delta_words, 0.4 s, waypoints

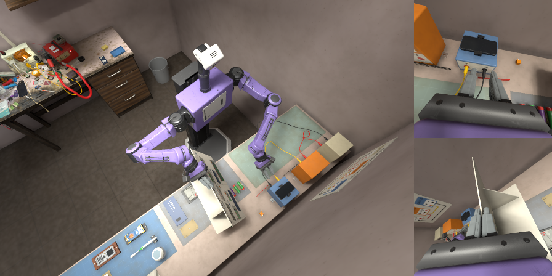R -34 973 211, 61 58 -54, -79 50 -36, 7. L 325 1229 327, 45 66 -60, -81 1 -59, 30. Base. Camera 1363, -5 90 43, 100 5 0

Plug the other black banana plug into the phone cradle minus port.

R up 1 away 1 tipaway 0 close 7 L right 89 up 46 away 125 cw 1 B500500500
